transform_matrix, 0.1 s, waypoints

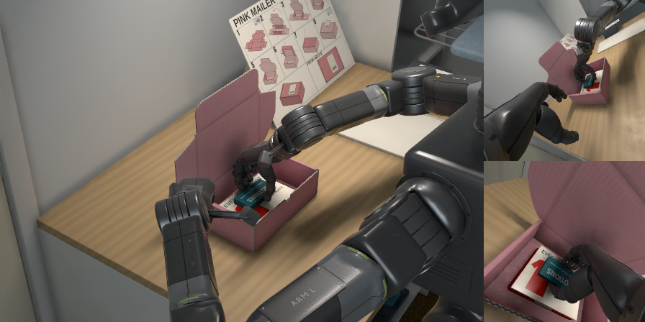R 503 -3 53, 0 0 -100, 100 8 0, 51, tips 16 13 125, 21 79 125, 4 80 125, -13 80 121, -27 82 109. L 419 236 172, 22 -26 -94, -60 72 -34, 73, tips 15 -2 125, 24 -90 126, 7 -91 125, -10 -40 66, -21 -39 60. Base. Camera -302 944 1044, 54 -60 -59, -75 -67 0
right matrix: -0.079 0.997 -0.004 0.503 0.997 0.079 0.001 -0.003 0.001 -0.004 -1.000 0.053; gripper: 0.051; thumb: 0.016 0.013 0.125; index: 0.021 0.079 0.125; middle: 0.004 0.080 0.125; ring: -0.013 0.080 0.121; little: -0.027 0.082 0.109
left matrix: -0.770 -0.600 0.219 0.419 -0.638 0.724 -0.263 0.236 -0.001 -0.342 -0.940 0.172; gripper: 0.073; thumb: 0.015 -0.002 0.125; index: 0.024 -0.090 0.126; middle: 0.007 -0.091 0.125; ring: -0.010 -0.040 0.066; little: -0.021 -0.039 0.060
base: 0.000 0.000 0.000

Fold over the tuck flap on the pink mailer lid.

right matrix: -0.079 0.997 -0.004 0.491 0.997 0.079 0.000 -0.005 0.001 -0.004 -1.000 0.099; gripper: 0.052; index: 0.021 0.081 0.125; middle: 0.004 0.081 0.125; ring: -0.013 0.082 0.121; little: -0.027 0.084 0.109
left matrix: -0.770 -0.599 0.222 0.419 -0.639 0.724 -0.260 0.237 -0.005 -0.341 -0.940 0.171; thumb: 0.015 -0.003 0.125; ring: -0.010 -0.040 0.067; little: -0.021 -0.039 0.059
